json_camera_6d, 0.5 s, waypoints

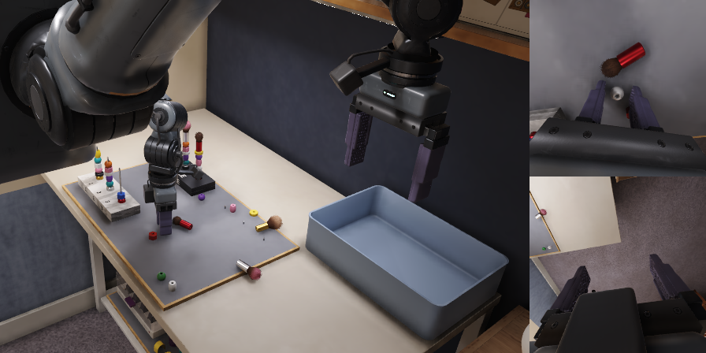R 153 -6 656, -7 87 49, 62 43 -66, 94. L -252 121 1305, -8 87 49, 32 49 -81, 38. Base. Camera 792, 7 -87 -49
{"right": {"position": [0.153, -0.006, 0.656], "rotation": [0.778, -0.259, 0.572, 0.624, 0.426, -0.655], "gripper": 0.094}, "left": {"position": [-0.252, 0.121, 1.305], "rotation": [0.944, -0.094, 0.316, 0.320, 0.486, -0.813], "gripper": 0.038}, "base": [0.000, 0.000, 0.000]}

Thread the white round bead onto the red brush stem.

{"right": {"position": [0.153, -0.006, 0.656], "rotation": [0.778, -0.259, 0.572, 0.624, 0.427, -0.655], "gripper": 0.094}, "left": {"position": [-0.252, 0.122, 1.306], "rotation": [0.946, -0.093, 0.311, 0.315, 0.486, -0.815], "gripper": 0.017}, "base": [0.000, 0.000, 0.000]}
